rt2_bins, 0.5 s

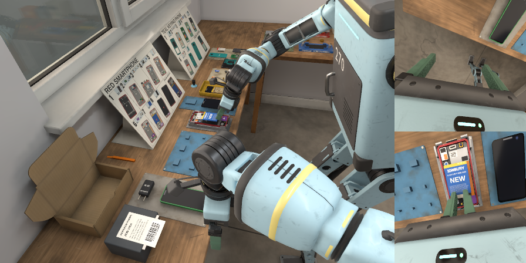R 460 -147 818, 35 -6 -93, -13 -99 2, 15. L 416 402 962, 0 0 -100, 0 -100 0, 110. Base. Camera 393 689 1493, 15 -72 -67, -99 -15 -5

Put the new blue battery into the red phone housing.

0 127 128 125 128 128 128 255 128 128 128 128 128 128 0 128 128 128
